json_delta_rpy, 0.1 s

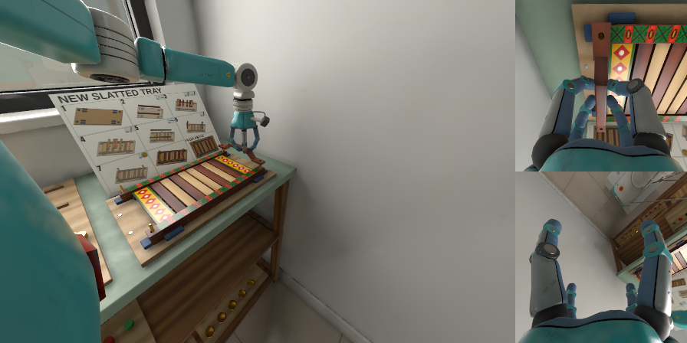R 444 -61 394, 0 0 -100, 0 100 0, 126, tips 0 -73 123, 72 0 123, 0 72 123, -72 0 123. L 517 453 88, -1 -1 -100, -71 -71 1, 22, tips 0 17 123, 18 0 123, 0 -18 122, -18 0 122. Base. Head 42 32. Camera 143 60 330, 63 57 -53, 67 -74 0

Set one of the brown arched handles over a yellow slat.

{"left": {"grip": 0.06}}
